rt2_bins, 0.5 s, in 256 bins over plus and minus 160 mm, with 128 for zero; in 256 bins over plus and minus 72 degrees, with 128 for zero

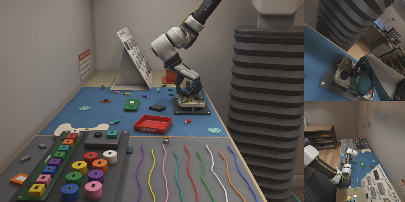R 283 -292 37, 0 1 -100, -31 95 1, 9, tips 17 29 107, 18 62 108, 7 44 68, -10 41 61, -21 40 55. Base. Camera 1354 -30 372, -89 -35 -31, -36 93 0

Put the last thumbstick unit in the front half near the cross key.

0 128 128 128 128 128 128 212 128 124 128 127 134 128 128 128 130 128 128 130 127 129 129 128 128 128
